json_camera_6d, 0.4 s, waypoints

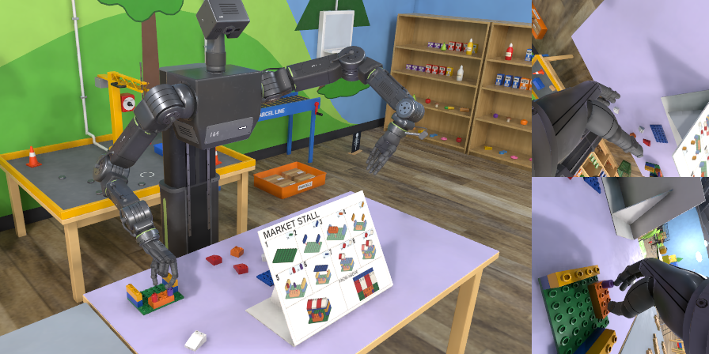R -286 292 1397, -12 99 0, 94 11 -33, 27, tips 12 20 104, 20 59 105, 6 59 105, -8 34 53, -18 33 50. L 360 -36 1628, -59 75 -30, 1 -37 -93, 81, tips 13 10 103, 18 -89 104, 3 -90 105, -11 -90 102, -24 -88 86. Base. Camera 865, 3 -93 -37
{"right": {"position": [-0.286, 0.292, 1.397], "rotation": [0.324, 0.041, 0.945, 0.939, 0.111, -0.326], "gripper": 0.027, "thumb": [0.012, 0.020, 0.104], "index": [0.020, 0.059, 0.105], "middle": [0.006, 0.059, 0.105], "ring": [-0.008, 0.034, 0.053], "little": [-0.018, 0.033, 0.050]}, "left": {"position": [0.360, -0.036, 1.628], "rotation": [0.806, 0.555, -0.207, 0.014, -0.366, -0.930], "gripper": 0.081, "thumb": [0.013, 0.010, 0.103], "index": [0.018, -0.089, 0.104], "middle": [0.003, -0.090, 0.105], "ring": [-0.011, -0.090, 0.102], "little": [-0.024, -0.088, 0.086]}, "base": [0.000, 0.000, 0.000]}

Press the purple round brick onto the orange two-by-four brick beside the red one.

{"right": {"position": [-0.286, 0.296, 1.400], "rotation": [0.323, 0.041, 0.945, 0.939, 0.113, -0.326], "gripper": 0.028, "thumb": [0.012, 0.019, 0.104], "index": [0.020, 0.060, 0.106], "middle": [0.006, 0.059, 0.105], "ring": [-0.008, 0.034, 0.055], "little": [-0.018, 0.033, 0.050]}, "left": {"position": [0.360, -0.036, 1.629], "rotation": [0.806, 0.555, -0.207, 0.014, -0.366, -0.930], "gripper": 0.081, "thumb": [0.013, 0.010, 0.103], "index": [0.018, -0.089, 0.104], "middle": [0.003, -0.089, 0.105], "ring": [-0.011, -0.090, 0.102], "little": [-0.024, -0.088, 0.086]}, "base": [0.000, 0.000, 0.000]}
